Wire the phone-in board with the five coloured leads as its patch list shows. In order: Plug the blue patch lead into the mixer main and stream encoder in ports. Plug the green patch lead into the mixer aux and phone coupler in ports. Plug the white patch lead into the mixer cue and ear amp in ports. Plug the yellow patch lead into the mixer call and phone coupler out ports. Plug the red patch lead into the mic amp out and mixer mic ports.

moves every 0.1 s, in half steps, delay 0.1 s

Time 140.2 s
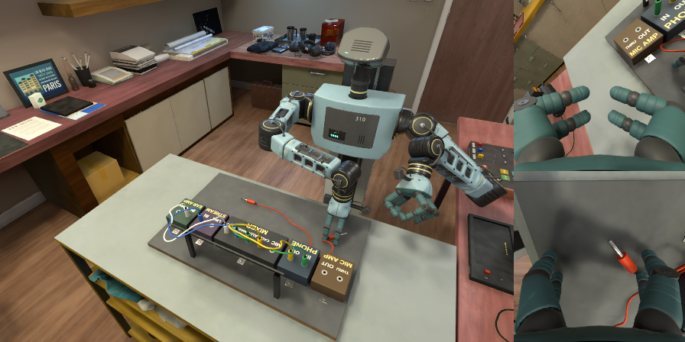C538 R560689414500600500453500412112t519434631i519566631m481565631r481435632e507630470 L594651383464564432452549572022t519519609i519481609m481481609r481519609e676660426

R499490504t500511500i500489500m500489500r500510500
R499478504t500512500i500488500m500488500r500511500
R499458503t500511500i500488500m500489500r500510500
R495440504t500510499i500489499m500490499r500509499
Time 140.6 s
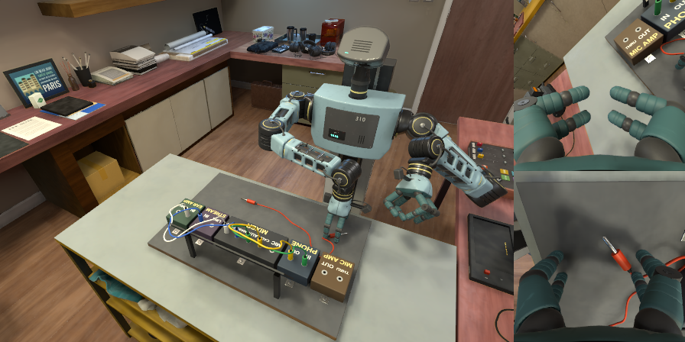C538 R560687414500600500453500412099t519443632i519558631m481557632r481442632e507630470 L594651383464564432452549572022t519519609i519481609m481481609r481519609e676660426

R475424513t500511498i500489498m500490499r500510499 L494502506503500497500
R450420526t500511493i500488493m500489494r500510498 L486506509507502495500
R419440541t500515485i500486486m500488487r500511490 L472514516514502491500
R397466549t500515483i500484483m500483482r500514484 L457522524523504486500
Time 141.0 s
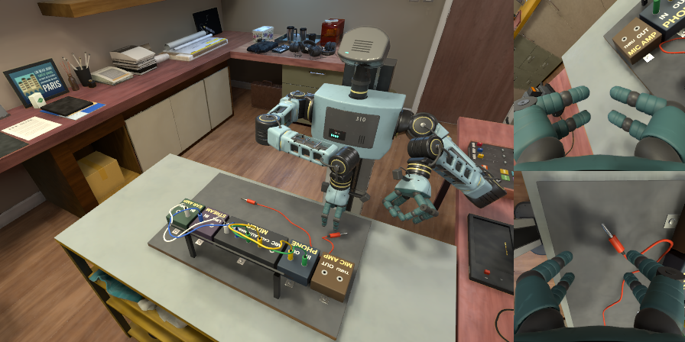C538 R555676416500600500453500412068t519459627i519542627m481543629r481455630e504625471 L593652383464566434453548574022t519519609i519481609m481481609r481519609e675660425

R382488557t500512487i500487486m500486485r500515483 L440532534531506480500e423488455
R377500560t500509491i500490490m500490489r500512487 L427538541538508476500e414472450
R375504561t500509496i500491494m500491494r500509491 L419544546543510472500e408460450
R376504563t500506498i500492497m500492497r500509495 L415546547546510469500e399454453
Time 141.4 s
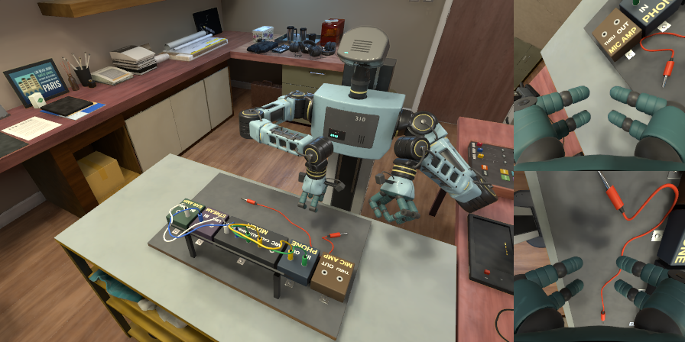C538 R540673423500600499453499412038t519473611i519528612m481528613r481470614e490625481 L585657387469577445459541581022t519520609i519481609m481481609r481519609e664660419

R376504563t500505499i500498498m500498498r500508497 L411548548548512468500e399452459
R376504563i500496500m500496499r500503499 L411548548548512468500e398450468
R375506561i500498499m500497499r500502499 L414548550548510468500e398450477
R377504560t500504498i500493497m500492497r500505497 L417548548547510471500e404454485
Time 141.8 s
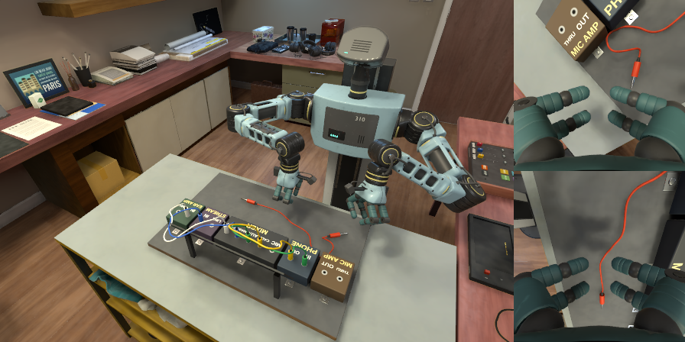C538 R520673432500600499453499412025t519480609i519522609m481522609r481479609e478626496 L572665395481593468470525592022t519520609i519481609m481481609r481519609e648652412

R379504560t500502499i500497498m500497498r500503498 L426544543540508475500e414458492
R383504558t500499501i500500501m500500501r500501501 L436536535533508480500e423464498
R397504551 L454526525524504485500e443472501
R413502543m500502501 L470518517518504491500e460480501
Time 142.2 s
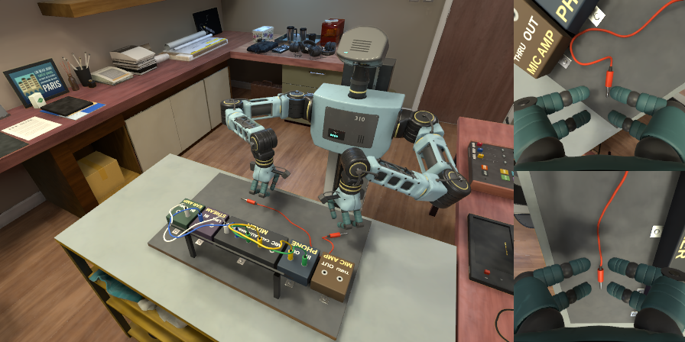C538 R498674443500600500453500412020t519482609i519518608m481518608r481481608e470627512 L558673403497600494477505597022t519520609i519481609m481481609r481519609e633645410

R437500533 L484510510
R459500523 L495504504
R479500512
L503498501500500500500
